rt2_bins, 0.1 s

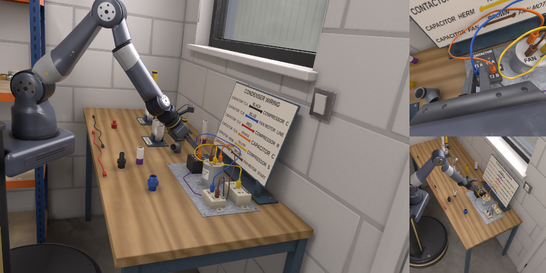R 344 -505 102, 49 -52 -70, -72 -69 0, 11. Base. Camera -786 -927 517, 90 31 -30, 36 -93 12

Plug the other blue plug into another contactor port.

0 128 128 125 128 128 128 255 128 128 128
